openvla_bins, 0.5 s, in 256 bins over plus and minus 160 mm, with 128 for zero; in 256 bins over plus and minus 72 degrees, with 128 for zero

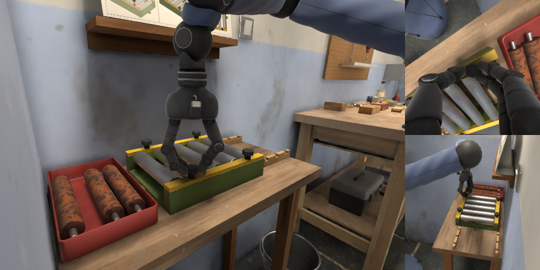R -25 69 483, -2 96 28, -100 0 -8, 20, tips 0 -24 177, 15 18 176, -15 18 176. Base. Camera 298, 2 -96 -27

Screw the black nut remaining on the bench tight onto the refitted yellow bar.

128 128 128 129 62 109 58 128 115 130 128 139 130 128 139 130 128 128 128
